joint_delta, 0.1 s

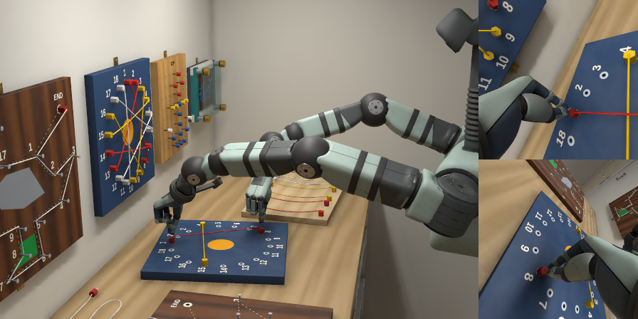R joints 118 -9 28 56 -24 -49 -53, 559 99 884, 0 1 -100, -4 100 1, 0, tips 10 33 105, 15 41 105, 5 37 59, -8 34 53. L joints 113 14 23 43 17 -32 -34, 736 256 878, 1 -1 -100, -99 13 -1, 0, tips 10 -35 105, 14 -43 105, 5 -37 59, -8 -34 53. Torso joints 602. Base. Camera -120 1492 1482, 45 -85 -27, -88 -47 -1

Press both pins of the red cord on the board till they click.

R557510486584520558528510t503488499i498517501m500500503r500500502 L514484499504513486507509t502513500i498485500m500500503r500500503 B500500500
